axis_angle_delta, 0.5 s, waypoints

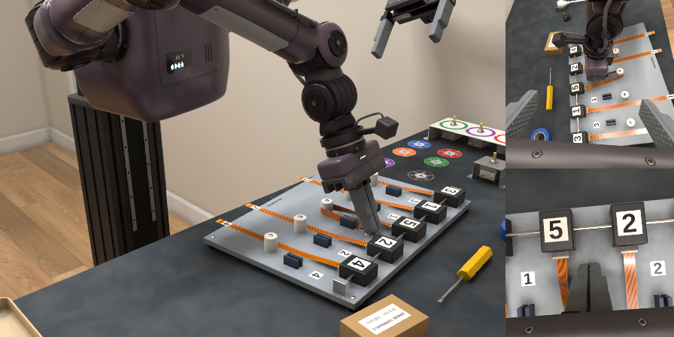R 548 -42 36, 40 -2 -92, -5 -100 0, 1. L 499 146 282, 10 -75 -65, -92 19 -36, 110. Camera 917 -790 485, -58 71 -39, 79 62 -3

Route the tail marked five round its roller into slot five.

right position: -0.4 0.0 -0.1; rotation: -0.57 0.76 0.31 0.2; gripper: 0.0
left position: 0.0 0.0 0.0; rotation: 0.30 -0.94 -0.17 0.1
